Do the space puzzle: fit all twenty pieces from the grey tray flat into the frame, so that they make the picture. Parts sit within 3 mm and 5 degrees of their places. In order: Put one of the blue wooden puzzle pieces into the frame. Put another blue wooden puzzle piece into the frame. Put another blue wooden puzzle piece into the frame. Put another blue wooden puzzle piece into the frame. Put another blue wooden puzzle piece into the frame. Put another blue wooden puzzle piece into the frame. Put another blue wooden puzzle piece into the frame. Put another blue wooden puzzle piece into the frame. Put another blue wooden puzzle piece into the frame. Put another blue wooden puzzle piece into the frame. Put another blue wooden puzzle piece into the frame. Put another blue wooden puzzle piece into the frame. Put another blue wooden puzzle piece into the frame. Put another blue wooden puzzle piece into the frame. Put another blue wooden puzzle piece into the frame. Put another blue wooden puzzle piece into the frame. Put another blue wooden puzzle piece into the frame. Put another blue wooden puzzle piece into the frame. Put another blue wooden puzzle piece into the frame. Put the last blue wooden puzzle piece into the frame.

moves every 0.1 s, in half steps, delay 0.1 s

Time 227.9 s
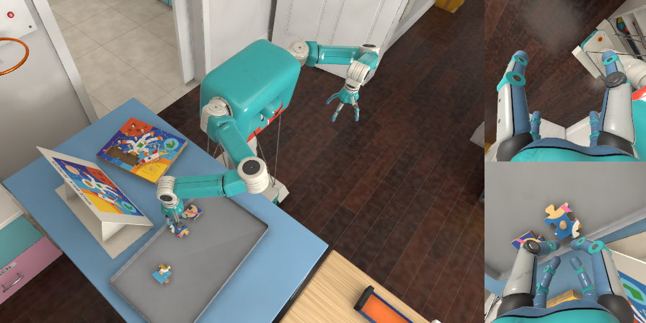C554 R452799392499600501406499535026t500480623i520500623m500520623r480500623e522730401 L624765511500600501435501424126t500573623i573500623m500427623r427500623e654737571

R502500376
R486500377
R473500384
R466500399
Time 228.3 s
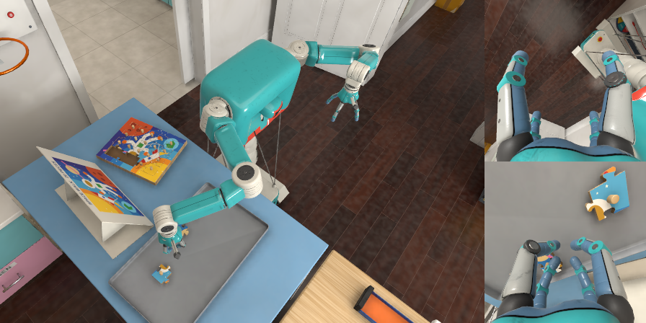C554 R452799365500600501406499535026t500480623i520500623m500520623r480500623e517733398 L624765510500600501435501424126t500573623i573500623m500427623r427500623e654737571

R464502415499500498500
R468502435
R473500453
R482500468
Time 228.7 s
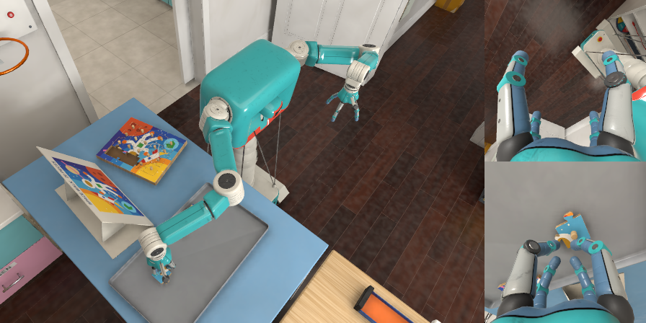C554 R445800348500600502406500535026t500480623i520500623m500520623r480500623e503738393 L624765510500600501435501424126t500573623i573500623m500427623r427500623e654737571

R490502483
R494500492
R496498498
hold
